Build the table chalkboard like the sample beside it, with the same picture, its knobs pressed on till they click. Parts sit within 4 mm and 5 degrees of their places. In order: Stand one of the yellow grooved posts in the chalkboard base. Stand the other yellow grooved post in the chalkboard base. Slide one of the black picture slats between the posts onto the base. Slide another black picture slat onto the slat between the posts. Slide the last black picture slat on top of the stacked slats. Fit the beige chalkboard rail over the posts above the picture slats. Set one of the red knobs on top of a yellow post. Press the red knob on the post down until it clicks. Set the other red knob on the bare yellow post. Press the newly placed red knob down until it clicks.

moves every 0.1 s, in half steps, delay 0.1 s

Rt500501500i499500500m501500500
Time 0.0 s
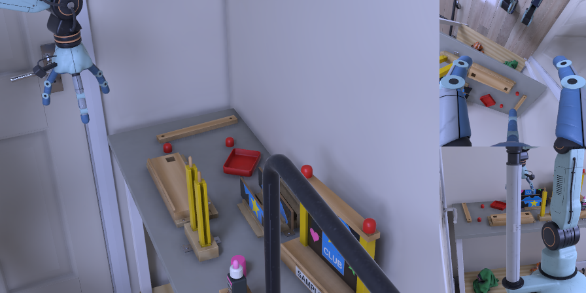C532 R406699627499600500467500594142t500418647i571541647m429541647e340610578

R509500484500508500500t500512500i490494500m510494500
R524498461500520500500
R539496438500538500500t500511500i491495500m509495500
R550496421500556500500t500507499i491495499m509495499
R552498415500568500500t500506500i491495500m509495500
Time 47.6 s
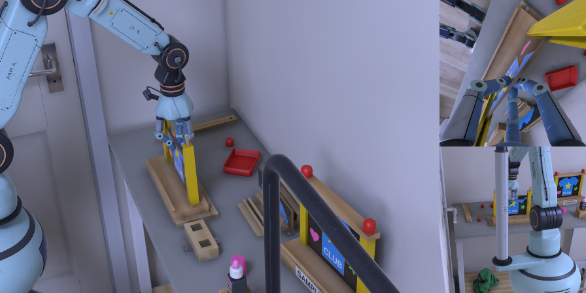C532 R460739642499600500593501536001t500488646i504504645m493504644e401622610

Rt500496500i504502500m496502500
hold
hold
Rt500501500
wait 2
R500478500t500491500i513506501m491505501
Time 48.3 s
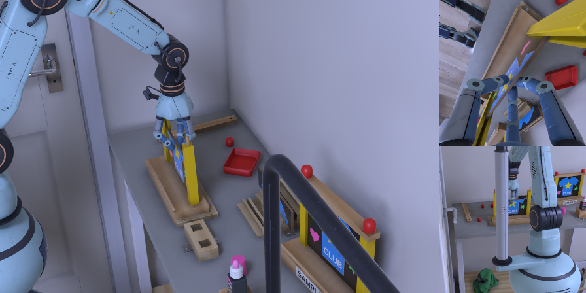C532 R460739642499600500593501536010t500484646i508507646m489507645e401622610

R505454497i514506501m490506502
R522442488t500491501m490506502
R547444476t500496500
R573462465498502499500i503501500
R590484455t500499500m498501500
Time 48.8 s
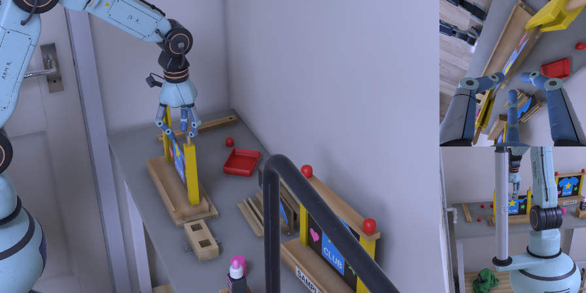C532 R467727638499600500593501536034t500474647i522513647m479513647e401621607

R597500453
R597508451
R596516451501502498500
R596522451
R595528453
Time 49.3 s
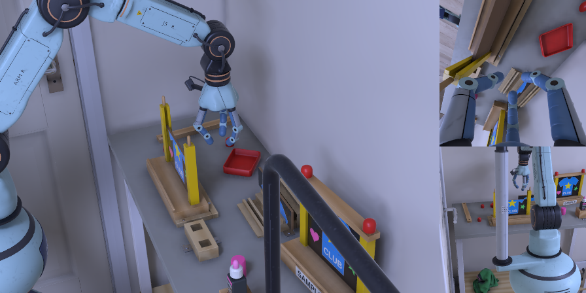C532 R490727627498600500594502535036t500474647i522513646m477513647e414629606

R592534454499502498500
R588544455
R581550459
R558552471
R534548485
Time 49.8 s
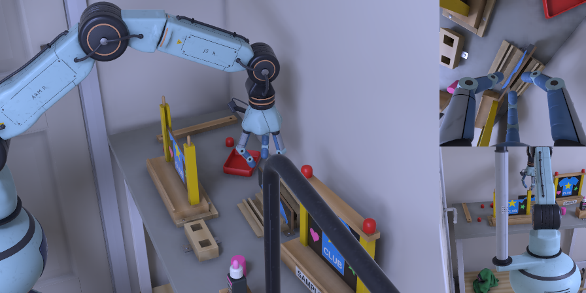C532 R516739614499600500594501534036t500474647i522513646m477513647e436651602

R514530494
hold
hold
hold
R501514504t500505500i496498500m504497500
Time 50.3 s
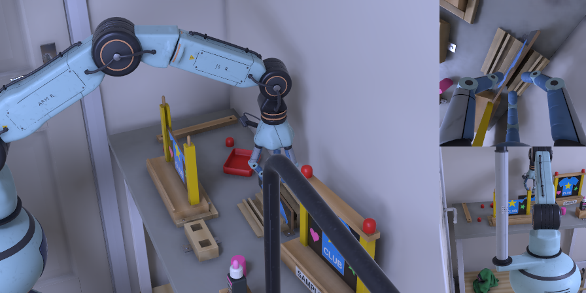C532 R519744613499600499594501534036t500474647i522513646m477513647e438654602

R500532506502502501500
R499544504t500505500i496498500
R499546502t500505500i496498500m504498500
R500534500t500505500i496498500m504498500
R500520500t500505500i496498500m504498500
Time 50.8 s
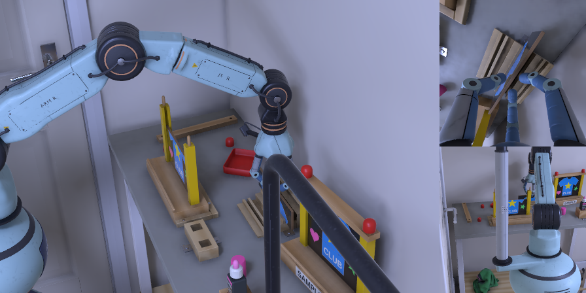C532 R519754614499600500594501533025t500480647i518510647m482510647e440658603

Rt500505500i496498500m505498500
Rt500505500i496497500m504497500
R500500500t500505500i496497500m504497500
Rt500505500i496497500m505497500
Rt500501500i495497500m505497500
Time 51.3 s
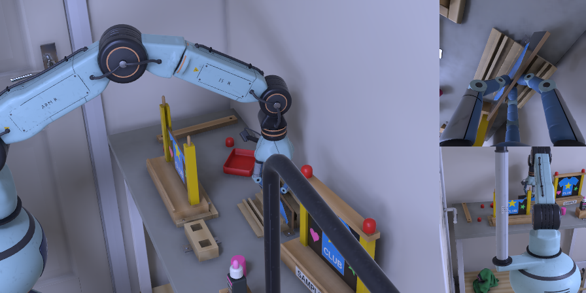C532 R519755614499600500594501533013t500487647i513507647m487508647e440659603

Ri500500499m505497500
Rt500500499i501500499m505496499
Rm506496499
Rt500506497i494496497m506495496
Rt500516492i482490490m517489488
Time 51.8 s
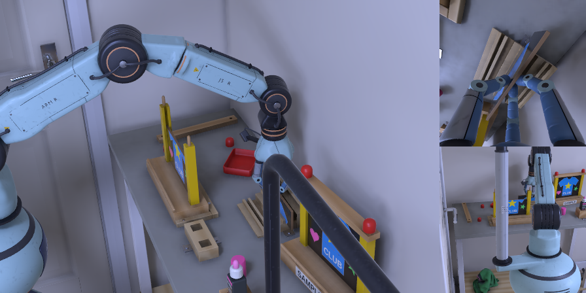C532 R519755614499600500594501533008t500486647i512507646m492505647e440659603

R500498500t500524486i473484480m525484477
R500482500t500526483i473484477m526483475
R498460501t500525484i475484479
R486440506i475485479
R473428515
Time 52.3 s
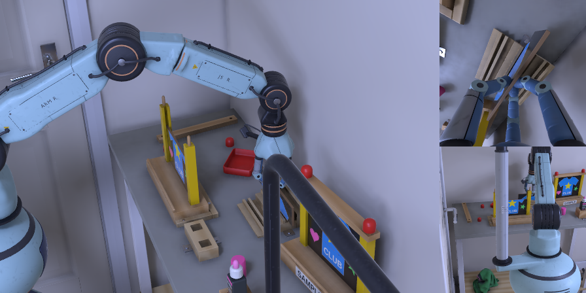C532 R519751614499600500594501533001t500489646i506505644m496505645e439657603

R453422524
R439422530
R430426534
R425430537
R422432538
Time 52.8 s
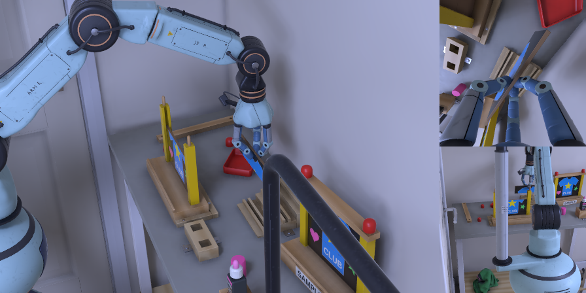C532 R506731620500600500594500533001t500489646i506505644m496505645e426639604

R422436538
R422440540499498504500
R419442541
R417444541
R415446540
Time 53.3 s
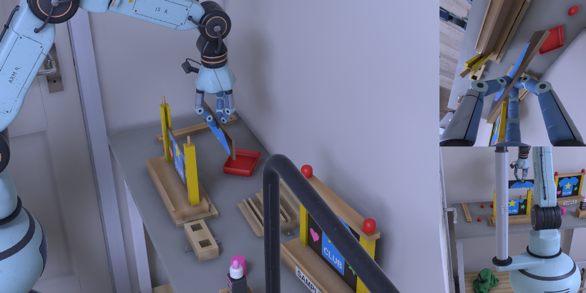C532 R484714630499600499594501534001t500489646i506505644m496505645e406624605

R415450542
R419458541501500502500
R434480533
R453500524
R478506512
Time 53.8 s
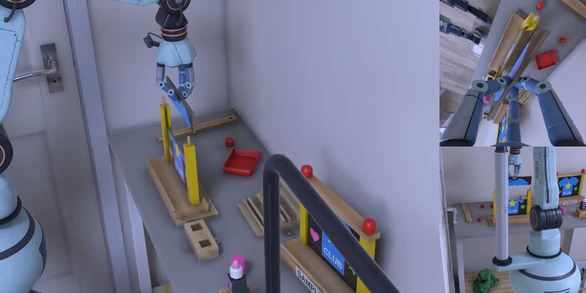C532 R462703640499600500594501534001t500489646i506505644m496505645e389615603

R493502504
hold
hold
R504508501499502502500
R506516502498504501500
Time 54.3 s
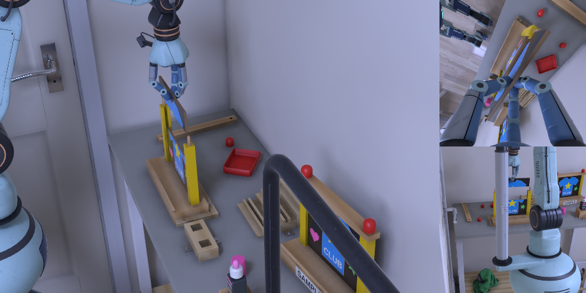C532 R459704642498600500594502534001t500489646i506505644m496505645e387615603

R504528499
R501538498
R500540500
R500538500
R500524500
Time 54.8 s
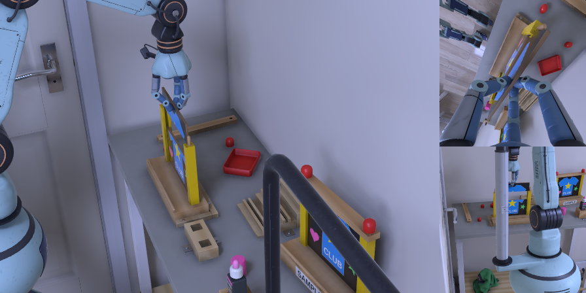C532 R460713642498600499595503532001t500489646i506505644m496505645e391616605

hold
hold
hold
R500524500
R500546500
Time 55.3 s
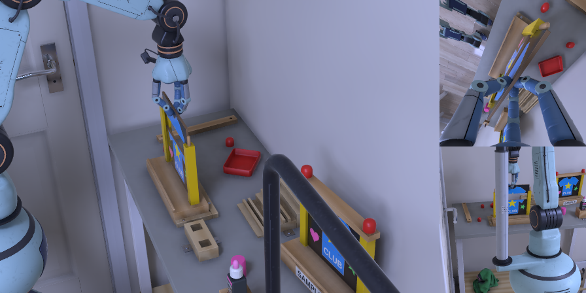C532 R460715642498600499595502532001t500489646i506505644m496505645e392616605

R500550500
R498544499
R498526499
hold
hold
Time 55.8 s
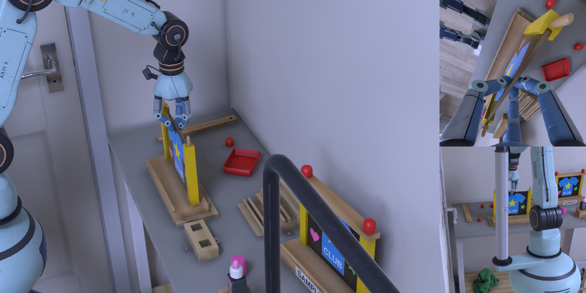C532 R460725642498600499595503532001t500489646i506505644m496505645e396618607

hold
Rt500513493i486492491m514491490
Rt500500499i499500500m501500500
R500498500t500498500i502501500m498501500
Rt500496500i504502500m497502500
Rt500495500i505502500m493504500
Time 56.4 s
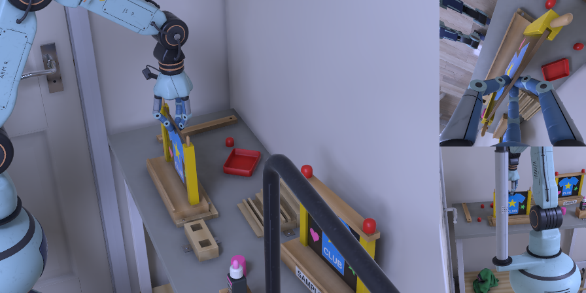C532 R460725642498600499595503532005t500486647i508506645m494506646e395618607

Rt500495500i505502501m492503500
Rt500498500i505502502m492502501
hold
Ri503501501
hold
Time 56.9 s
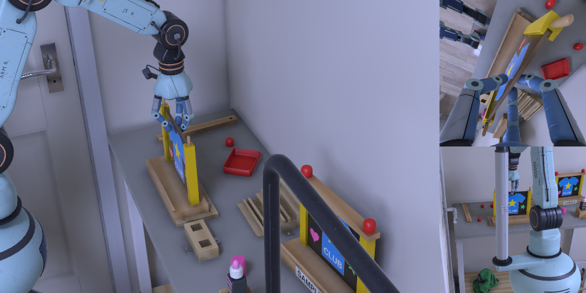C532 R460725642498600499595503532019t500482646i515509646m485509646e395618607

hold
R500478500t500488500i511506500m489506500
R503458505t500476500i521512500m479512500
R519456522502502501500t500476500i521512500m479512500
R537466544502506501500
R549490566500510500500
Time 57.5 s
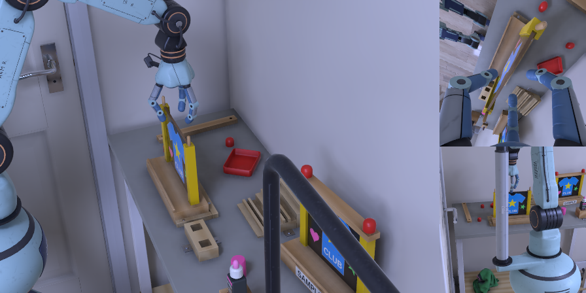C532 R462717645498600500595502531062t500460647i533519647m467519647e394618607

R551512583500512500500
R545528590501512498500
R536536592501514498500
R527540593502516499500
R521542593502516499500
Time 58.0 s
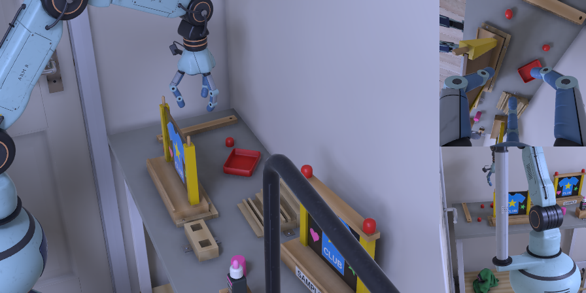C532 R474722668497600499598503519070t500456647i537522646m463522647e408629619

R512546595502516499500
R506548595501518498500
R499550591501518498500
R490552591502516499500
R483556589502516499500
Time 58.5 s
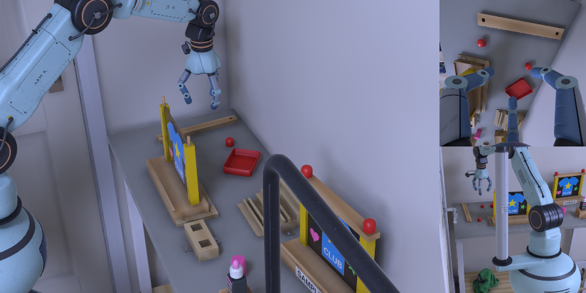C532 R475735693498600499600502503070t500456647i537522646m463522647e416644635

R477558585502514499500
R473560580502512499500
R469562570502512499500
R475558549501508498500
R485548531501506498500
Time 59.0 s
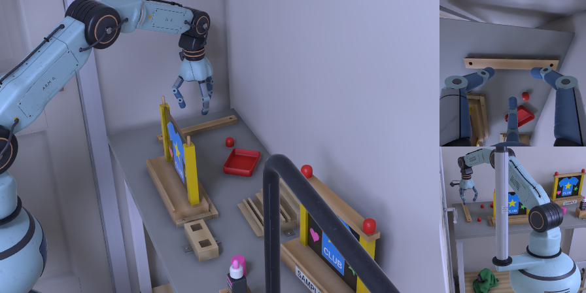C532 R468751714499600500600501491070t500456647i537522646m463522647e417660649

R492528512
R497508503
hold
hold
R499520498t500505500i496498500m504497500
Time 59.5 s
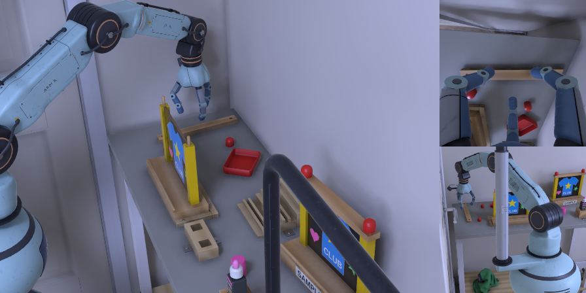C532 R467756717500600500599500489070t500456647i537522646m463522647e417664652

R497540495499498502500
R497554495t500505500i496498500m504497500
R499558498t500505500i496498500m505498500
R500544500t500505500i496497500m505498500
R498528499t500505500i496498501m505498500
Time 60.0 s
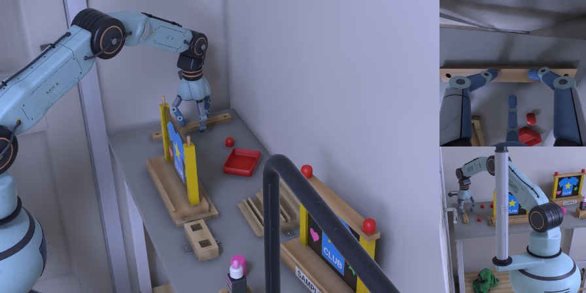C532 R466766716499600501599501490059t500462646i533519646m468518647e418668654

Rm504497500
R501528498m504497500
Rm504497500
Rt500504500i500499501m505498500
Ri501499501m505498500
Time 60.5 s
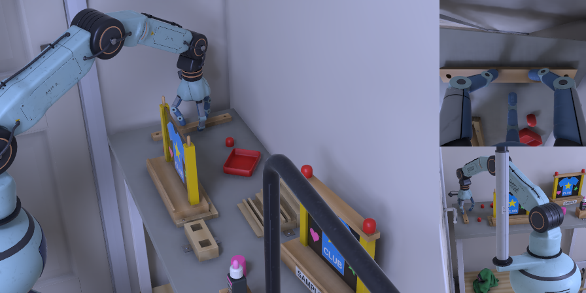C532 R466766716498600502600502490054t500463646i532520646m474515647e419668653

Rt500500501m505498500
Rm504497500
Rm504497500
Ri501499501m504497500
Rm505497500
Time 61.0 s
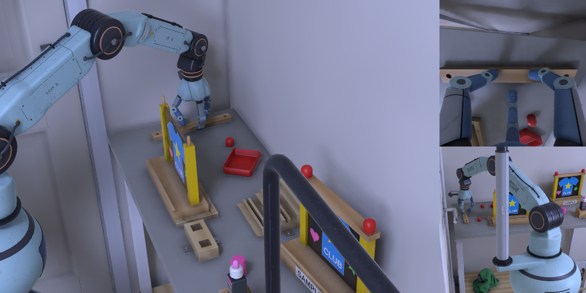C532 R466766716498600502599502490049t500463646i533520646m480511647e419668653

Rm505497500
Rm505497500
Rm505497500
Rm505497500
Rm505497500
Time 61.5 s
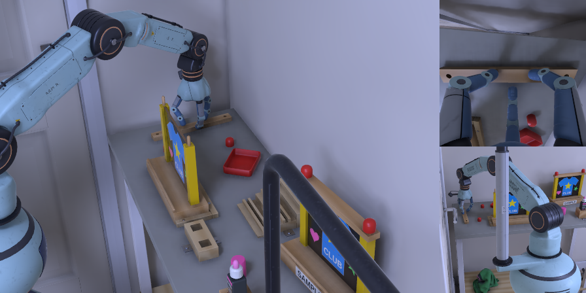C532 R466766716498600502599502490044t500463646i533520646m487507647e419669653

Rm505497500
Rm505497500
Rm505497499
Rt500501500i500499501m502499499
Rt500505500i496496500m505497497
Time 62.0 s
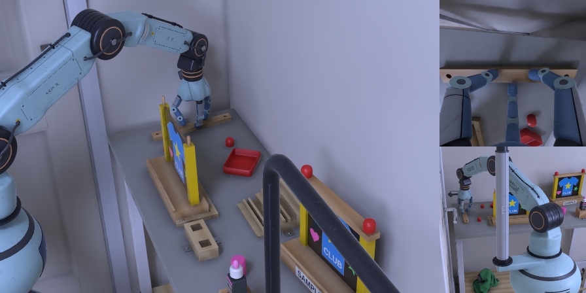C532 R466767716498600502599502490038t500463646i533520646m494503646e419669653

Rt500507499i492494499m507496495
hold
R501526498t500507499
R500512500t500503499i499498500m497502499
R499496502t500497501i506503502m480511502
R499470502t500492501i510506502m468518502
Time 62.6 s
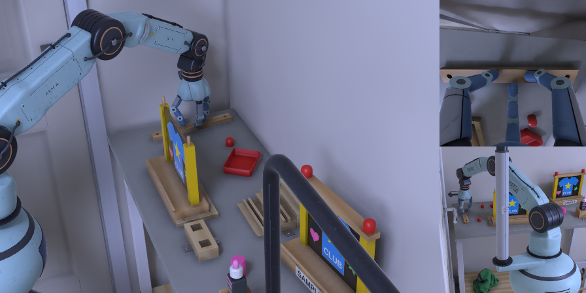C532 R466767716497600501599503490032t500465646i527516645m495503645e419669654

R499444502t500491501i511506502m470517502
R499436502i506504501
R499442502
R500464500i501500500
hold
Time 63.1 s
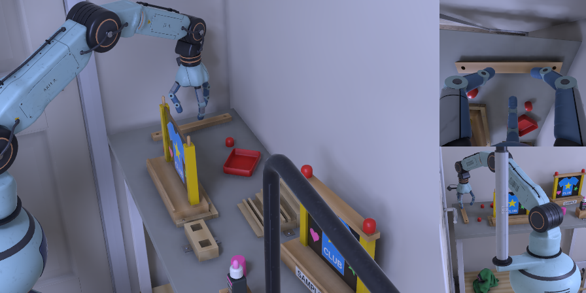C532 R466754717499600500599501490070t500457646i537522647m463521647e416663652

R500500500500500500500
hold
R498504501
R484516512
R474526519
R481520515
